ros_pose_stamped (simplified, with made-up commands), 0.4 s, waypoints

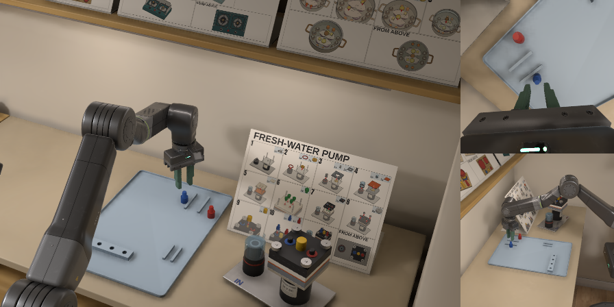R 762 -89 77, 0 0 -100, -73 68 0, 27. Base. Camera -711 -540 1219, 81 17 -56, 23 -97 4
pose: {position: {x: 0.7618, y: -0.0890, z: 0.0772}, orientation: {x: -0.397, y: 0.918, z: 0.000, w: 0.001}}
gripper: {position: 0.0271}
base: {forward: 0.0000, left: 0.0000, turn_left: 0.000}

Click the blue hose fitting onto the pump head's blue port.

pose: {position: {x: 0.7612, y: -0.0905, z: 0.0394}, orientation: {x: -0.397, y: 0.918, z: 0.001, w: 0.001}}
